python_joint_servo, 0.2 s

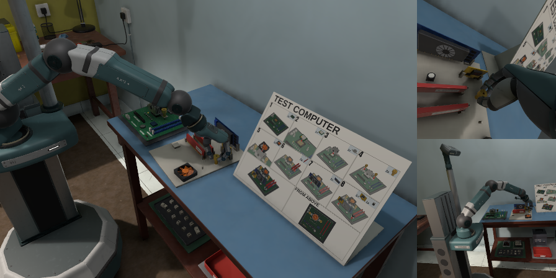R joints -46 47 70 26 -1, 551 525 41, 1 -1 -100, 69 73 -1, 13, tips 15 33 124, 21 63 126, 4 59 125. Torso joints 491. Base. Camera 1206 -12 735, -64 49 -59, 61 79 0
arm.servo_j([-0.799, 0.824, 1.228, 0.449, -0.021])
arm.gripper.move(0.013)
arm.move_thumb(0.015, 0.033, 0.124)
arm.move_index(0.021, 0.063, 0.126)
arm.move_middle(0.004, 0.059, 0.125)
torso.move(0.491)
base.move(0.000, 0.000, 0.000)

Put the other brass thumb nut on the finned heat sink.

arm.servo_j([-0.799, 0.817, 1.227, 0.456, -0.021])
arm.gripper.move(0.000)
arm.move_thumb(0.016, 0.043, 0.121)
arm.move_index(0.021, 0.055, 0.124)
arm.move_middle(0.004, 0.056, 0.124)
